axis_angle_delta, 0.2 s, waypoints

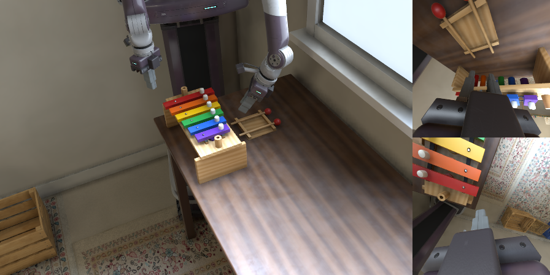R 357 -170 935, 1 0 -100, 71 -70 0, 0. L 428 128 844, -18 -49 -85, 94 -33 -1, 30. Base. Camera 1608 -56 1743, -76 3 -65, 12 99 -10

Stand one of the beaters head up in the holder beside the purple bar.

right position: 0.0 -0.1 0.0; rotation: 0.94 -0.33 0.00 0.2
left position: 0.1 1.0 -1.3; rotation: -0.35 0.08 0.93 9.6
base: 0.0 0.0 0.0
